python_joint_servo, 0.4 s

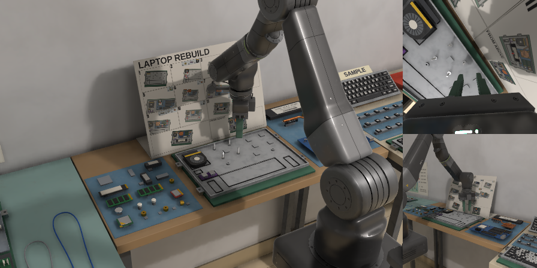R joints -4 46 83 0 51 -55, 585 -28 55, 0 0 -100, 86 -51 0, 30. Torso joints 433. Base. Camera -507 653 835, 76 -38 -52, -45 -89 -1
arm.servo_j([-0.072, 0.802, 1.455, -0.003, 0.887, -0.963])
arm.gripper.move(0.030)
torso.move(0.433)
base.move(0.000, 0.000, 0.000)

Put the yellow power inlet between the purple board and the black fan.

arm.servo_j([0.109, 0.851, 1.350, -0.006, 0.939, -0.832])
